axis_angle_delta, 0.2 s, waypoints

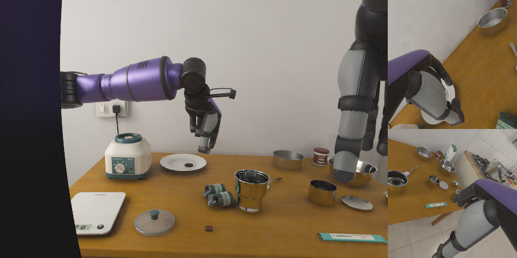R 612 -159 315, 0 0 -100, 100 0 0, 168, tips 26 -19 216, 37 182 218, 7 183 219, -22 184 213, -49 181 180. L 831 381 130, -2 0 -100, -89 -46 2, 26, tips 29 -45 196, 29 -119 198, 11 -76 130, -17 -71 116, -37 -68 104. Camera 138 -232 439, 68 69 -23, 72 -70 3

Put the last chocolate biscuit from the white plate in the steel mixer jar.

right position: 0.0 0.0 0.0; rotation: -0.89 0.09 -0.45 0.1; thumb: 0.0 0.0 0.0; index: 0.0 0.0 0.0; middle: 0.0 0.0 0.0; ring: 0.0 0.0 0.0
left position: 1.0 4.7 -2.1; rotation: 0.00 -0.90 -0.43 1.2; thumb: 0.0 0.0 -0.1; index: 0.0 0.0 0.0; middle: 0.0 0.0 0.0; little: 0.0 0.0 0.0
